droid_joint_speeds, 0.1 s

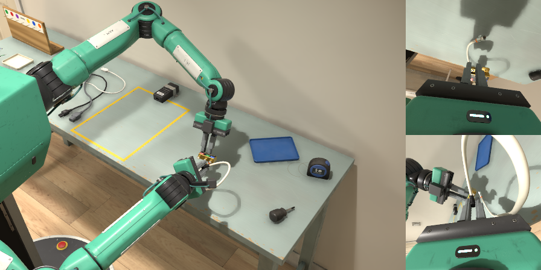R joints 62 -5 -73 75 -90 36 -156, 548 342 920, -3 93 -36, 53 -29 -80, 11. L joints -50 107 35 102 -57 65 -75, 512 428 897, -2 -42 -91, 100 3 -4, 11. Torso joints 571. Camera 991 -479 1836, -36 67 -65, 88 47 -1

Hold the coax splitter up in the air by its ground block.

[-0.07, -0.14, 0.05, -0.20, 0.10, -0.03, -0.20, 1.00, 0.00, 0.00, 0.00, 0.00, 0.00, 0.00, 0.00, 1.00, 0.000]
